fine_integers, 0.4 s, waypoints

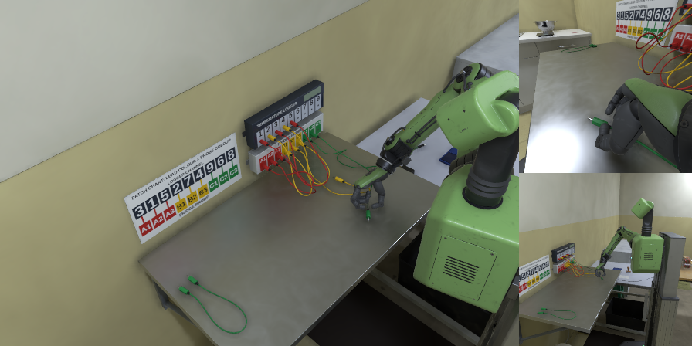R 344 -274 16, -28 49 -83, 85 53 2, 9, tips 17 29 106, 18 64 108, 6 43 74, -10 40 66. Base. Camera 46 694 1030, 45 -62 -65, -85 -53 -8
34448,-27401,1588,-12534,-22771,-4156,932,1710,2943,10599,1776,6418,10763,612,4332,7397,-989,4011,6587,0,0,0

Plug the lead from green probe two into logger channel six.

34255,-26892,-453,-13824,-23147,-3517,916,1765,2971,10578,1775,6390,10752,577,4367,7332,-991,4009,6596,-2,0,0
